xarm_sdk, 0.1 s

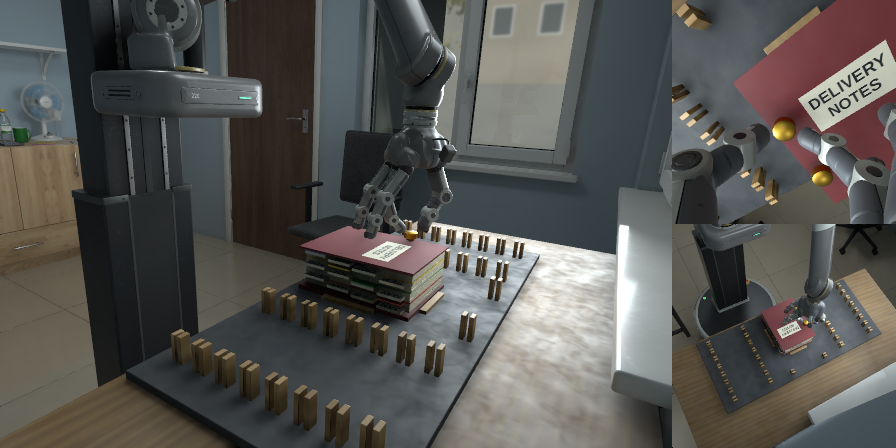R 523 165 134, 1 0 -100, -62 -78 0, 26, tips 0 -26 175, 30 97 175, 0 24 178, -30 96 175. Base. Camera 827 -575 342, -52 81 -27, 84 55 4
arm.set_servo_cartesian([522.9, 164.9, 134.3, -179.8, -0.2, -38.3])
arm.set_gripper_position(148)
arm.move_thumb(0.0, -26.0, 175.4)
arm.move_index(30.3, 96.6, 175.3)
arm.move_middle(0.0, 23.8, 178.0)
arm.move_ring(-30.3, 96.3, 175.0)
base.move(0.0, 0.0, 0.0)

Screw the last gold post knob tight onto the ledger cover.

arm.set_servo_cartesian([525.4, 161.7, 147.2, -180.3, 0.6, -36.8])
arm.set_gripper_position(194)
arm.move_thumb(0.0, -30.1, 175.3)
arm.move_index(30.3, 113.5, 165.3)
arm.move_middle(0.0, 27.8, 178.1)
arm.move_ring(-30.3, 118.3, 162.0)
base.move(0.2, 0.0, 0.0)
